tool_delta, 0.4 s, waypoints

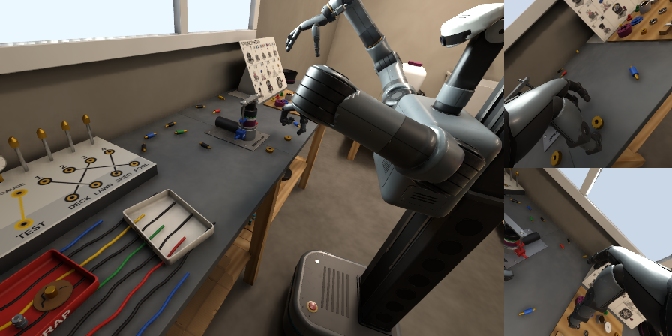R 226 148 1073, 0 100 0, -95 0 31, 96, tips 17 -13 122, 29 106 123, 6 107 125, -18 107 121. L 203 393 865, -2 100 2, 73 3 -69, 42, tips 17 -7 119, 27 -87 120, 6 -43 77, -13 -40 67. Base. Camera 442, 8 57 82, 99 -13 0

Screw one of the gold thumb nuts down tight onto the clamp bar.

R500500500t500500500 L500500501500500500554t500519504i502481503m500440547r500499500 B500500500
